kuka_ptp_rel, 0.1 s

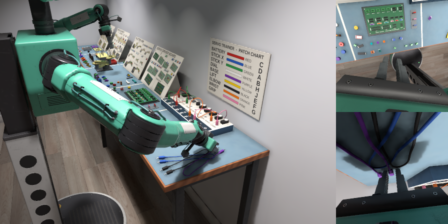R joints 66 69 -97 103 -147 26 55, 629 -393 17, 69 17 -71, -24 97 1, 18. L joints 123 88 -99 126 -70 95 -157, 409 395 344, 13 -21 -97, -33 -93 15, 19. Torso joints 694. Base. Camera 27 -1152 669, 40 80 -44, 90 -44 0

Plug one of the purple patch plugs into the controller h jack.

R: GRIP(0.0)
